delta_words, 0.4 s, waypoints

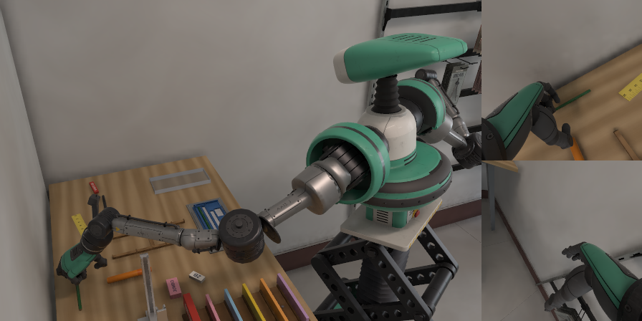R 586 748 1636, 0 100 0, -78 0 63, 96, tips 15 -12 123, 21 106 124, 4 106 125, -13 107 122, -28 104 102. L -405 856 891, 7 95 32, 93 -17 31, 30, tips 16 -14 110, 16 -75 108, 7 -43 74, -10 -40 66, -21 -39 60. Base. Camera 901, 0 50 87, 100 -1 0

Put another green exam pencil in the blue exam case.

R right 0 L left 15 down 7 near 1 tipnear 6 cw 1 tipleft 5 close 20t502485497i501511500m500500500r500501499l500500500 B500500500
